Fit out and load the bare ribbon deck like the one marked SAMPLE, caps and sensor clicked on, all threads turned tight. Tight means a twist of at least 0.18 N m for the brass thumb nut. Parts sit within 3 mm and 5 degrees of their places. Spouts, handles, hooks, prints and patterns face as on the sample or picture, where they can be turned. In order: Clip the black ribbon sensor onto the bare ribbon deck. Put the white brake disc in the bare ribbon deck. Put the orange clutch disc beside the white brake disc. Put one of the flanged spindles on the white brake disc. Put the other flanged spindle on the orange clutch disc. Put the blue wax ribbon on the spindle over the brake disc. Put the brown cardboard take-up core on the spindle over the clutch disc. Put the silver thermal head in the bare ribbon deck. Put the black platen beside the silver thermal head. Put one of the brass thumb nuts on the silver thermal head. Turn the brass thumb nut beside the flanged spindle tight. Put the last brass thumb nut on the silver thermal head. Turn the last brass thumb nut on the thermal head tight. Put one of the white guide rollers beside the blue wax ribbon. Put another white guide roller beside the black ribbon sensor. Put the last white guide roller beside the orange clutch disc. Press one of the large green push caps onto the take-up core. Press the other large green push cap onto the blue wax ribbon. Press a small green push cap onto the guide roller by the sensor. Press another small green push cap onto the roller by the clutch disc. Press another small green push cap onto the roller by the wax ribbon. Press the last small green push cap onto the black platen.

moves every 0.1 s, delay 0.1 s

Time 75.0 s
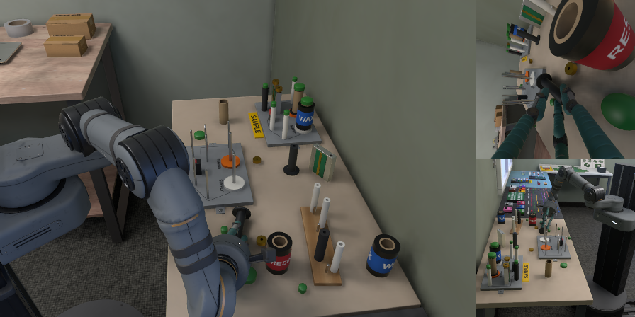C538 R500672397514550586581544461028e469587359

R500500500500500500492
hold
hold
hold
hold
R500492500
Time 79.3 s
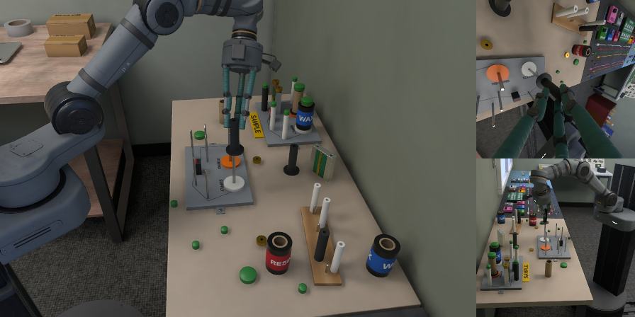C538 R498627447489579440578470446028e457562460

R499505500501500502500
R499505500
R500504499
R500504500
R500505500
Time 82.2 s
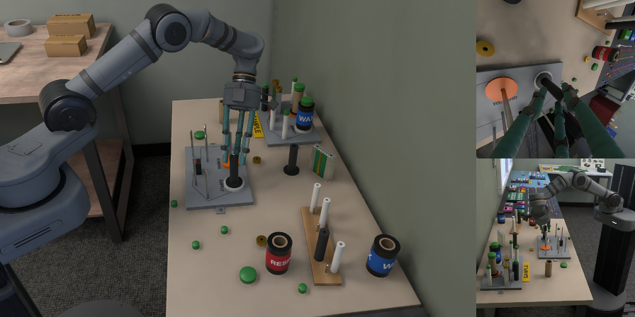C538 R498653447488579441579472446038e460572463

R502470500503493505500
R504476501504490508500
R506485502505487509505
R508494503506485509500
R510498504506485509500
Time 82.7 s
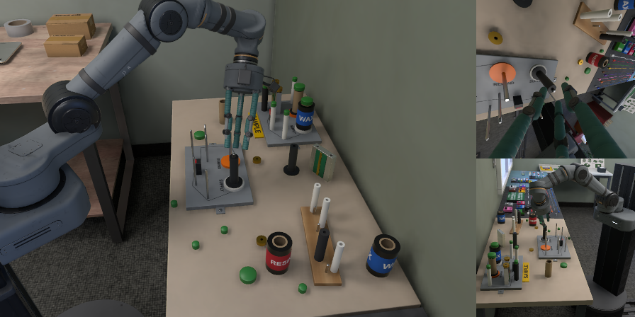C538 R500642448489582444590485459039e460565460

R511500504506484509500
R511501503506484509500
R510501504506484508500
R510500504506484507500
R511500504506484507500
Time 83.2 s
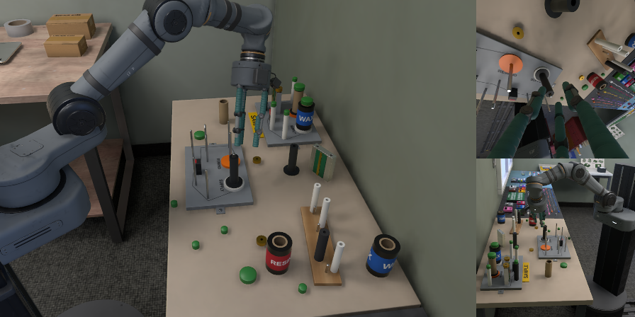C538 R505642450491587451599503487043e463565457

R511500503505484507500
R511501503505484507500
R510501504506484507500
R511500504506484507500
R511500504505484506500
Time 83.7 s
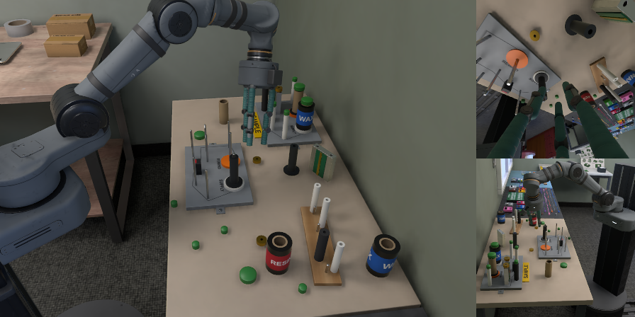C538 R511642452493590458597516518043e466566454

R511500504505483506500
R510500504505483506500
R511500504506483505500
R511500504506483505500
R510500504505483505500
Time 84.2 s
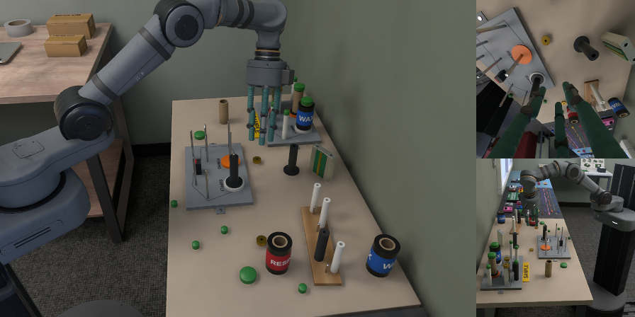C538 R517642454495594465584523549043e470566452

R511500504505483504500
R511500504505482504500
R511500504505482504500
R511500504504482504500
R510501504504483504500
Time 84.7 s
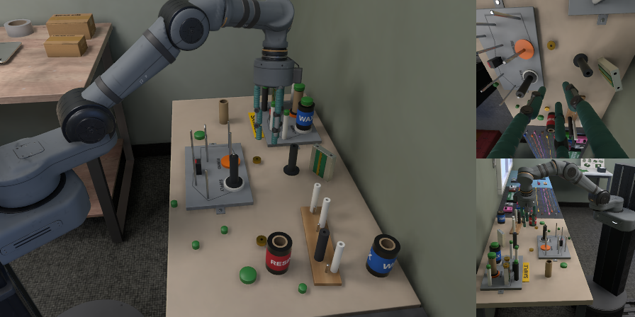C538 R523642456498596472561523576043e473567449

R510501504505483503500
R511500504505482503500
R511499504505482503500
R511500504504482502500
R511500504504482502500
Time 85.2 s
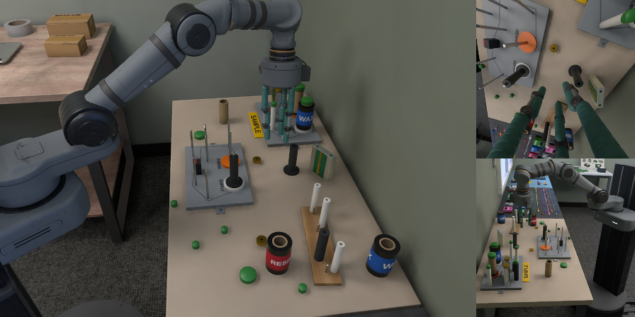C538 R528642458500598480532519593043e476569446

R510500504504482502500
R511500503504482501500
R511500504504482501500
R511500504504482501500
R511500505504482501500
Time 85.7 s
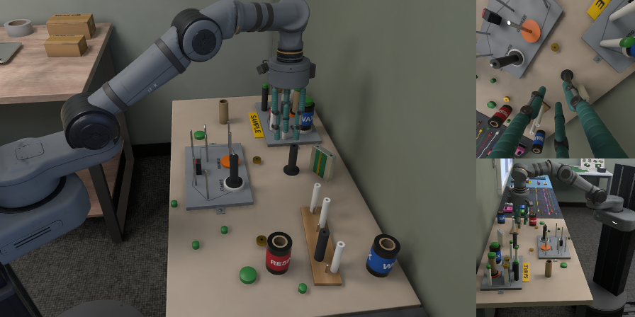C538 R534642460502599488498512599043e480572443

R511500504504482500500
R511500504504481500500
R511501504503481500500
R511503504503482500500
R510508504503482499500
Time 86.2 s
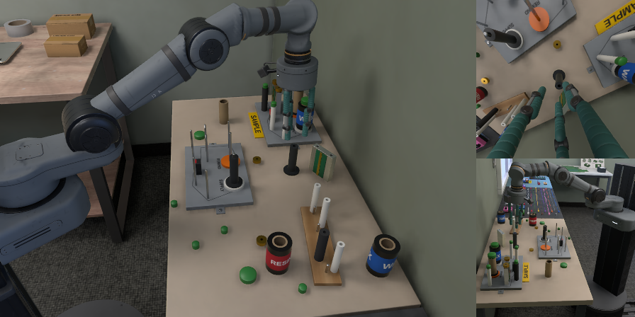C538 R540642462505600495464506593043e484576441

R508513503503483499500
R505516502503489499500
R502517501502494499500
R501511501
hold
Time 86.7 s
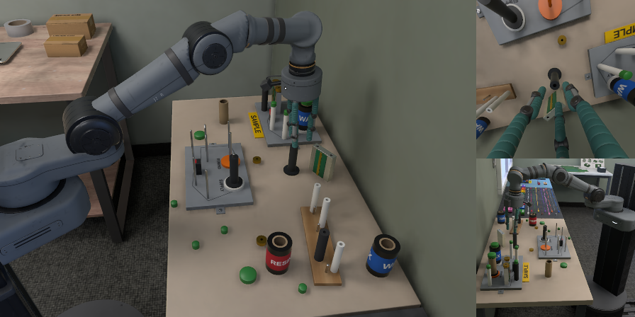C538 R542650463506600501445503583043e484575439

hold
hold
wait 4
R500505500
R500510500
R500515500
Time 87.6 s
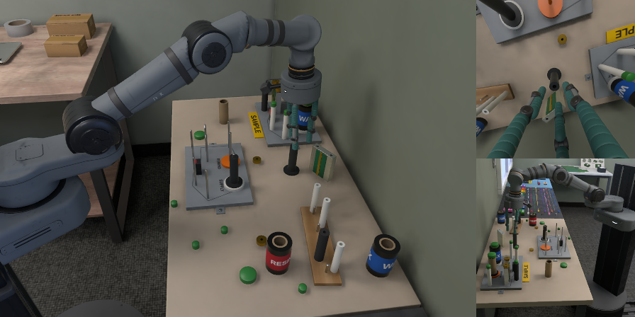C538 R543651463507600501445503584043e484575439

R500516500500500500492
R500514500
R500510500
R500506500
hold
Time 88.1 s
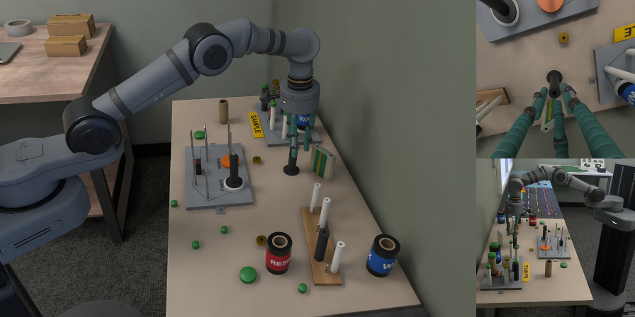C538 R543658463507600501445503584035e485576439

hold
R500499500500500500487
R500500500
hold
hold
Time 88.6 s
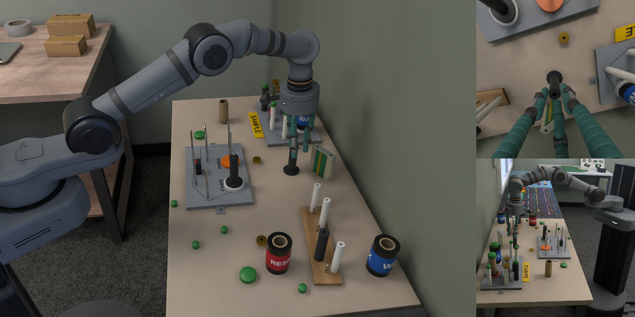C538 R543659463507600501445503584029e485576439

hold
hold
R501500500500500500492
hold
hold
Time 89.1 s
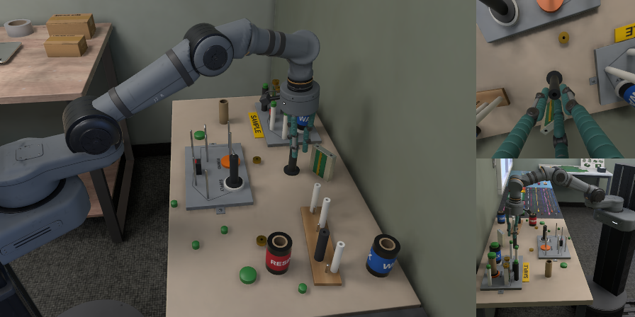C538 R543659463507600501445503584028e485577439

hold
R499492500
R499482500
R495468501
R488459501
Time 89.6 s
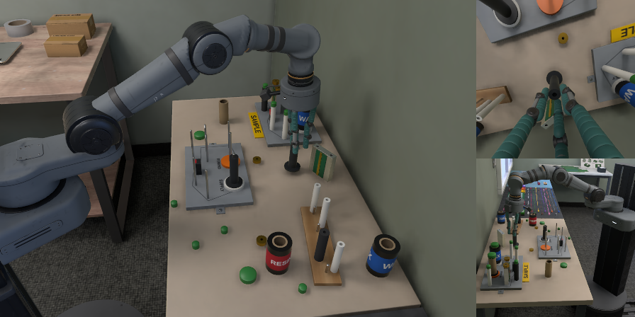C538 R542651464507600501445503584028e484574439

R476457502
R466462503499500501500
R458468505
R454473505
R452475505
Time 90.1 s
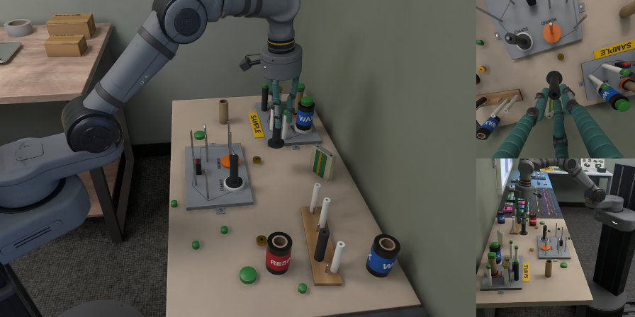C538 R524632466507600501445503584028e467554437

R452475504
R453476505
R455478505
R463486504
R473496503e479492501
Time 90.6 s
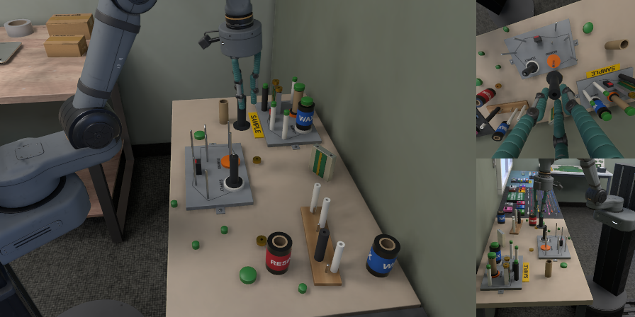C538 R501620468507600501445503583028e448542434

R486507502
R494514501
R499512500
R500506499
R500502500
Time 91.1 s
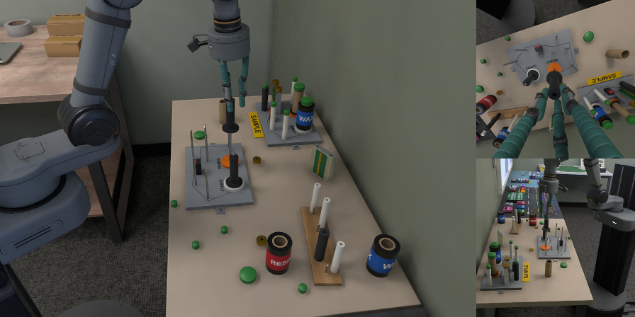C538 R497625468506600500445503584028e445541435

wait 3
R500500500
hold
hold
R500501500
R499502500
R499504499
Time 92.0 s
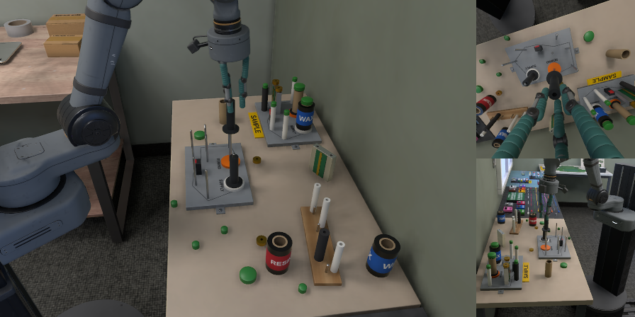C538 R497626468506600500445503584028e445541436

R499504499
R499504499
R499504500
R500505500
R500505500
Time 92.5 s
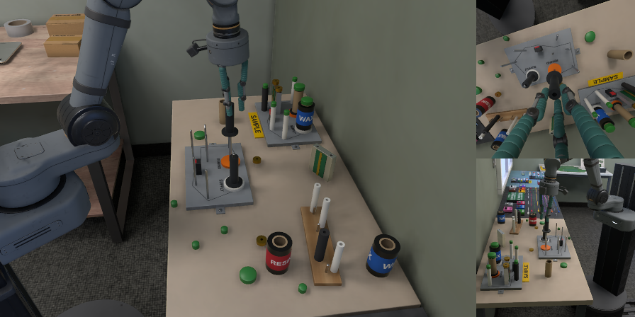C538 R497628468506600500445503584028e445541436

R500503500
R500501500
hold
hold
R500508500
R500518500
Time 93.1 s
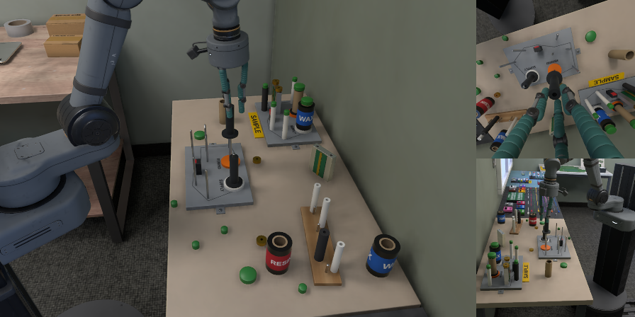C538 R497630468506600500445503584028e446542436

R500531500
R500539500501500499500
R500541500
R500536500
R500526501
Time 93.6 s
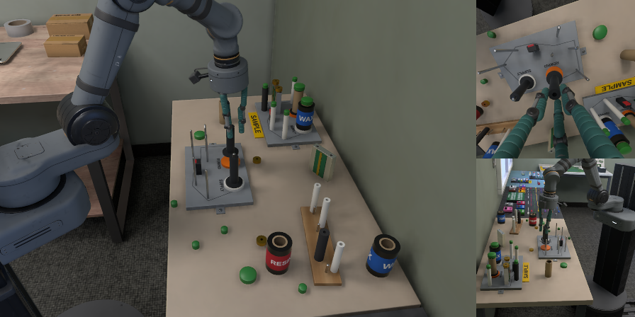C538 R497649468507600501445503584028e451545440

R500515501500500500510
R500506500
hold
hold
R500499500
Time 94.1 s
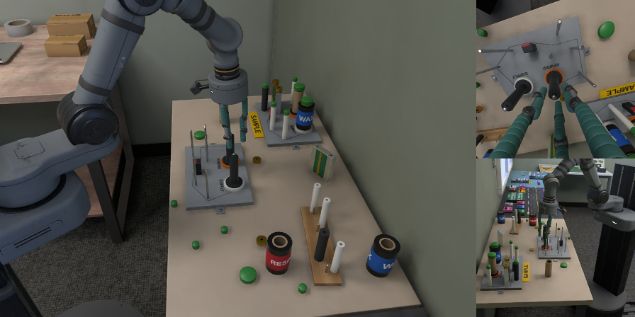C538 R497653468507600501445503584038e452546441

hold
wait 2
R500492500
R500482500
R502472498500501499500
R505469494499502498540
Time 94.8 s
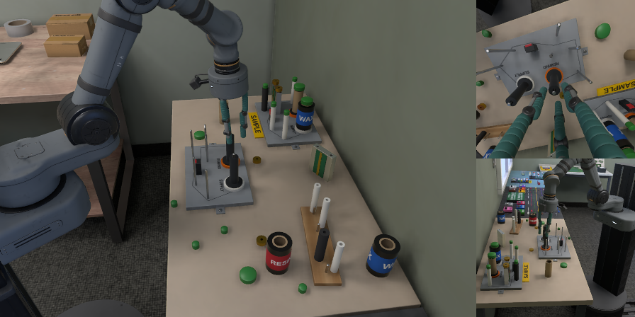C538 R497646468507600501446503584038e449544439

R515478483499504498500
R526490471499505498500
R535498463498506497500
R538500460498506496500
R537500460499506496500
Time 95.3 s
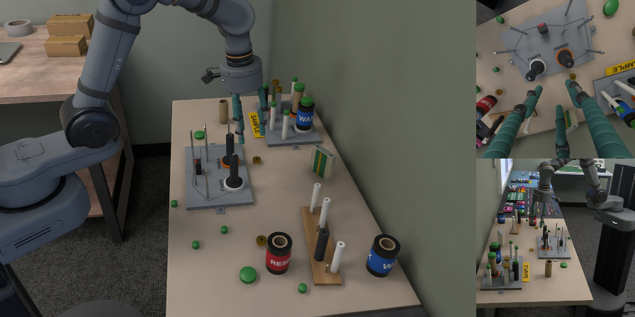C538 R511640453512599498454508588067e453544431

R537500459499506496500
R538500459498506496500
R538500459498506496500
R538500460499506495500
R538499460499506495500
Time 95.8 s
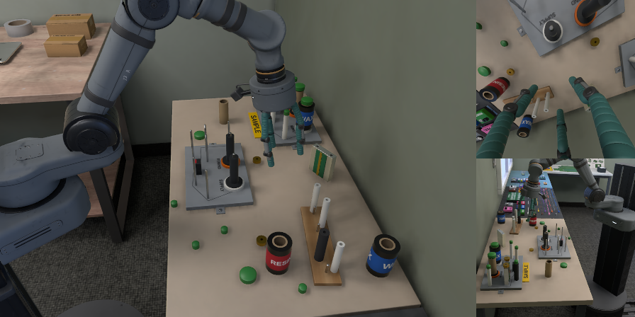C538 R531640431519598494465513593078e464547422

R538499459499506495500
R538500459499506495500
R537500459499506495500
R537500460499506495500
R537500460499506495500
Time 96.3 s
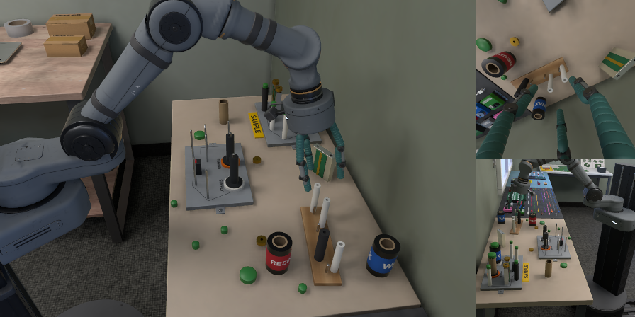C538 R551640409525596489477517596078e476554412

R538500459499506494500
R538500459500506494500
R538499459500505494500
R538500460500505495500
R538502462499506495500
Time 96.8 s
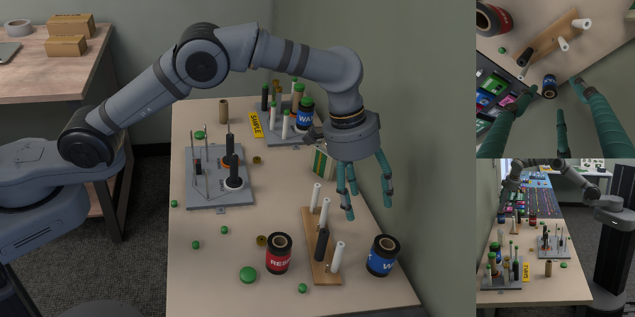C538 R573640385532594485490519598078e489568399

R534512469499506494500
R529521478500504494500
R518523490500502496500
R509519497500501498500
R504510502
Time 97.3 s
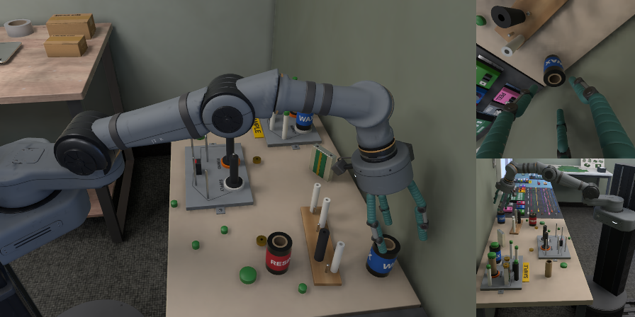C538 R582650377536592483496519598078e497584393

R502504501
hold
hold
hold
hold
hold
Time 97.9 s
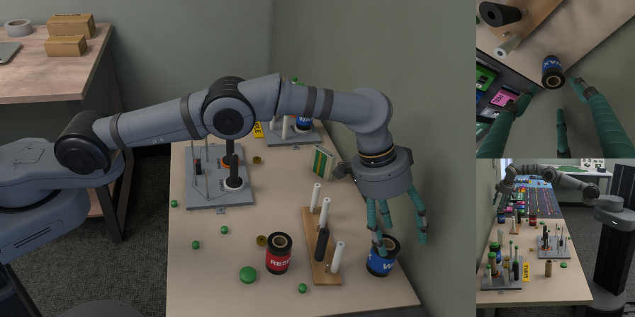C538 R583651377536592483497520598078e497584393

R500504501
R501510501
R501514501
R501516500
R500515500
R500512500
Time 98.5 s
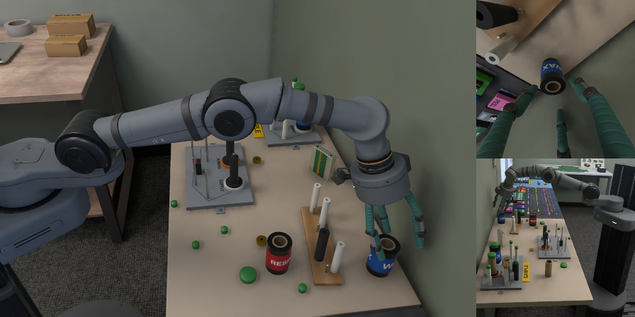C538 R583657377536592483496520598078e498586394

R500506500
hold
hold
R500500500500500499492
R500500500
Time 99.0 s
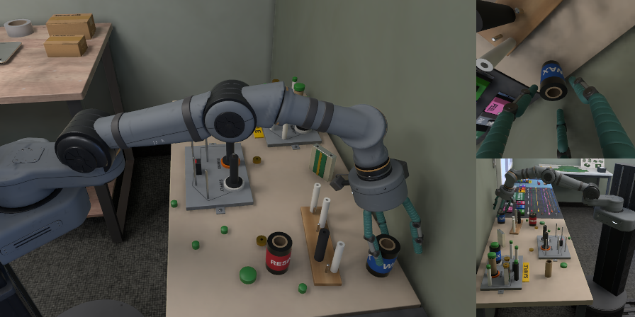C538 R583659377537591483497520598078e497586394

R500500500500500500500
hold
hold
hold
R500500500500500500482
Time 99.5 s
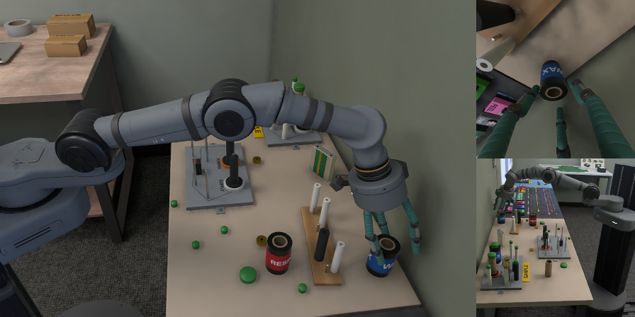C538 R583659377537591483497520598070e497586394

R500500500
hold
hold
hold
hold
